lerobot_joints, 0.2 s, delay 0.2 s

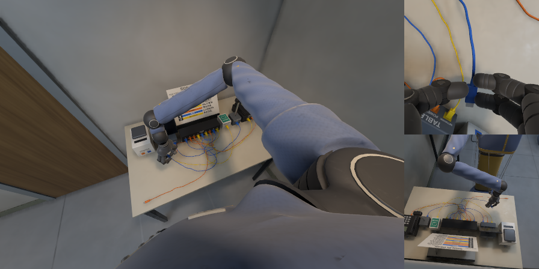R joints 81 19 -112 107 -70 -18 55, 613 3 123, 4 -2 -100, -53 85 -4, 6, tips 0 -16 158, 15 11 160, -15 15 160. Torso joints 929. Base. Camera 128 -33 937, 56 -23 -79, -38 -92 0
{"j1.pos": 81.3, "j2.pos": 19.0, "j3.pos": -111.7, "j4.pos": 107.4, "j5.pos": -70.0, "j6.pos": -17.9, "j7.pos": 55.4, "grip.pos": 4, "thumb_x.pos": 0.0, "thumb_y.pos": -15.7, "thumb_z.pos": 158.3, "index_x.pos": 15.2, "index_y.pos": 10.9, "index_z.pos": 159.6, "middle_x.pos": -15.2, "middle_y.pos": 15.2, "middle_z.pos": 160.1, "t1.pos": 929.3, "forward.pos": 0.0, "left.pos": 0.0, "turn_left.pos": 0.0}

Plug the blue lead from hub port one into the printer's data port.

{"j1.pos": 79.2, "j2.pos": 10.4, "j3.pos": -108.5, "j4.pos": 94.1, "j5.pos": -71.8, "j6.pos": -14.1, "j7.pos": 65.2, "grip.pos": 0, "thumb_x.pos": 0.0, "thumb_y.pos": 0.8, "thumb_z.pos": 147.9, "index_x.pos": 15.2, "index_y.pos": -2.9, "index_z.pos": 151.4, "middle_x.pos": -15.2, "middle_y.pos": -0.7, "middle_z.pos": 151.2, "t1.pos": 929.5, "forward.pos": 0.0, "left.pos": 0.0, "turn_left.pos": 0.0}
